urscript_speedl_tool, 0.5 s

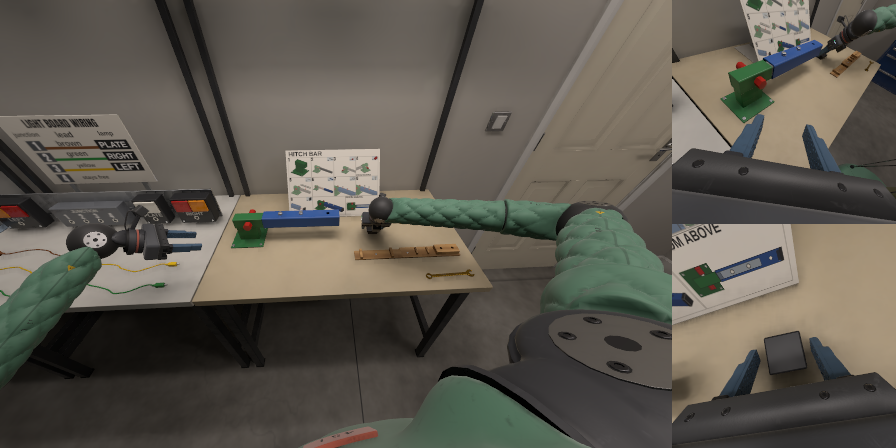R 159 645 715, 1 85 53, 100 0 -3, 70. L -434 495 481, 67 53 53, 62 0 -79, 55. Camera 677, 0 66 75, 100 0 0

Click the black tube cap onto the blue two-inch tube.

speedl(in_tool([0.000, 0.000, 0.000, 0.00, 0.01, 0.00]), a=5) # right
rq_move(182) # right
speedl(in_tool([0.000, 0.000, 0.000, 0.00, 0.00, 0.00]), a=5) # left
rq_move(128) # left
